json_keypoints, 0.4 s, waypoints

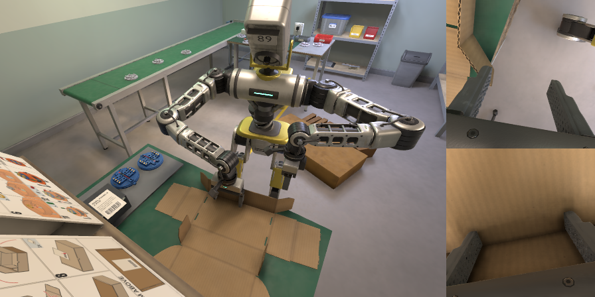R 427 -44 15, 1 0 -100, -3 -100 0, 95. L 333 157 109, 1 0 -100, -100 3 -1, 64. Base. Camera 906 131 730, -70 -27 -66, -34 94 -3
{"right": {"points": [425.5, -43.7, 134.8, 428.1, 13.6, 14.8, 425.1, -101.2, 14.8]}, "left": {"points": [332.0, 156.9, 229.3, 291.3, 158.1, 108.8, 375.5, 155.8, 109.7]}, "base": [0.0, 0.0, 0.000]}

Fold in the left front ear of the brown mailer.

{"right": {"points": [425.3, -43.0, 121.9, 427.1, 13.9, 1.6, 424.2, -101.3, 2.3]}, "left": {"points": [333.1, 155.9, 190.5, 292.1, 157.1, 70.1, 376.4, 154.8, 71.0]}, "base": [0.1, 0.0, 0.000]}
